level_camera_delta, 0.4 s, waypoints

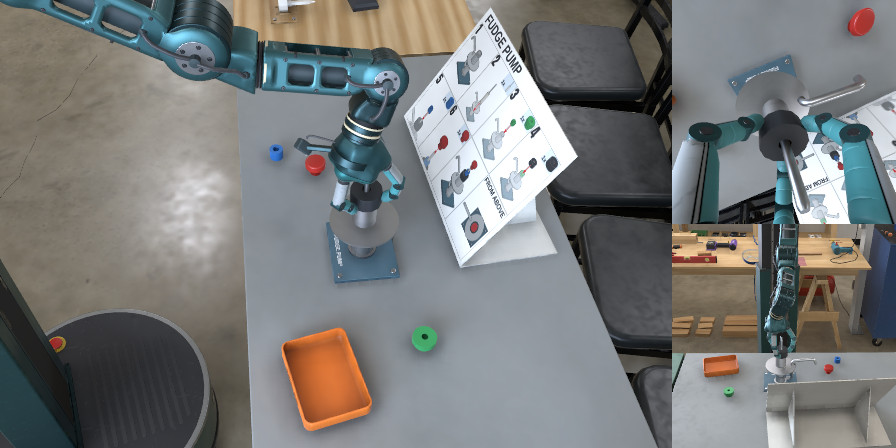R 69 857 784, 15 97 18, 66 -23 71, 49, tips 0 -35 152, 27 16 151, -28 16 151. Base. Camera 1817, 2 77 64, 100 -2 0

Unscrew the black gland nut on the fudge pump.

R498498498500393499485t500532486i466479478m535479478 B500500500
